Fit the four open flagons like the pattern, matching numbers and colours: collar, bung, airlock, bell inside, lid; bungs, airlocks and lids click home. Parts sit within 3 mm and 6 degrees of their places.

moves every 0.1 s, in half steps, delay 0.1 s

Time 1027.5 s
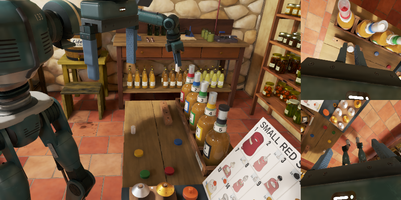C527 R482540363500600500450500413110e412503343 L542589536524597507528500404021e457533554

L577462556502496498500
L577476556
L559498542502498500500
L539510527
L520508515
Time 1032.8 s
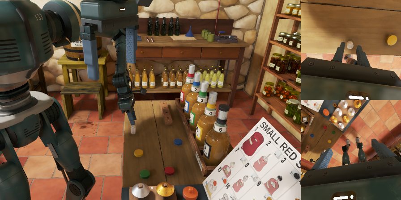C527 R482540363500600500450500413110e412503343 L484648483526597498493500400033e462556548

L500522500
L500530500
L500530500
L500526500
L500516500
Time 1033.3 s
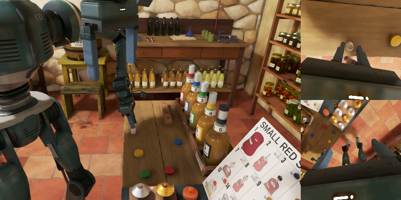C527 R482540363500600500450500413110e412503343 L484655483526597498493500400033e462560546

hold
hold
L500500500500500500486
hold
hold
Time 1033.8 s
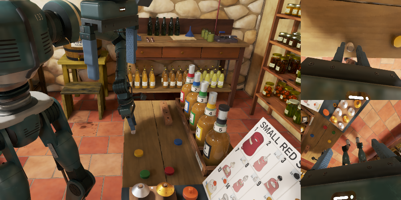C527 R482540363500600500450500413110e412503343 L484656483526597498493500400023e462561546

hold
L500498500
L506482499
L519462496
L541442493
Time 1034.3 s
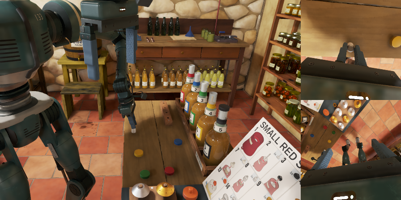C527 R482540363500600500450500413110e412503343 L486652483526597498493500400021e463559547

L560430488
L569422483
L571422483
L571422481
L571422481
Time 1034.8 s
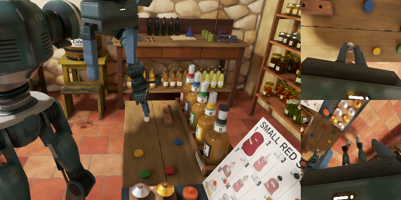C527 R482540363500600500450500413110e412503343 L504631478525597498493500400021e466553546

L571424479
L573424479e525500477
L574424477500500498500
L574426477
L576430477
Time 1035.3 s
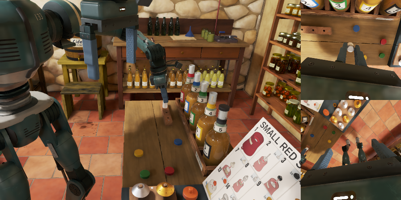C527 R482540363500600500450500413110e412503343 L524609472526597498492500400021e473554539

L577428478
L577430478
L578432476
L582436474
L586442473
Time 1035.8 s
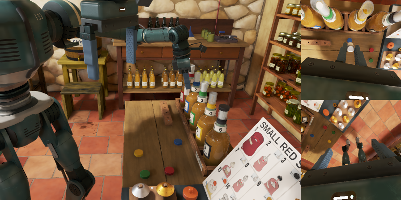C527 R482540363500600500450500413110e412503343 L545590466525597497492499400021e484555523

L590454473
L590468473
L571488479502500498500
L548506488
L525510495
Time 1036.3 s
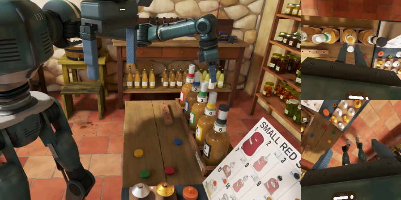C527 R482540363500600500450500413110e412503343 L566583459525597498491500400021e492550503

hold
hold
hold
L500510502
L502520502
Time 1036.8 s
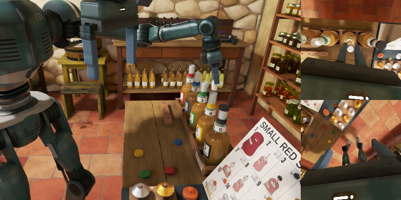C527 R482540363500600500450500413110e412503343 L566585459526597498492500400021e492551502

L502524502
L500524500e497504508
L500528500
L500530500
L500530500
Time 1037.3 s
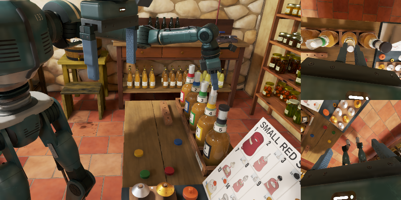C527 R482540363500600500450500413110e412503343 L567592460526597498492500400021e492553503

L498524500
L500512500
hold
hold
L500500500500500500512
hold
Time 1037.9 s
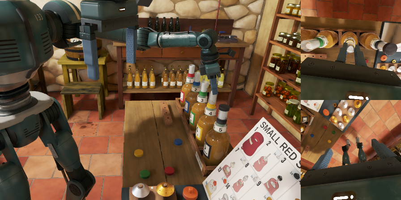C527 R482540363500600500450500413110e412503343 L567595460526597498492500400021e491554503

hold
hold
L498498500
L487486492
L470474480500502500519
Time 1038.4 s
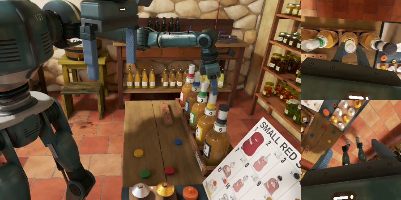C527 R482540363500600500450500413110e412503343 L566595459526597498492500400033e491554504

L447484461500504500500
L424506446500506500500
L415526443500506500500
L417538443498504500500
L419548443498506502500
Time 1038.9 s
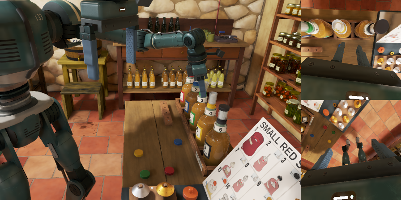C527 R482540363500600500450500413110e412503343 L548595447526596497488501401033e489560508

L421554443500506502500e493526495
L424558448500506502500
L426562450500506502500
L428566450500506500500
L432568451500506500500
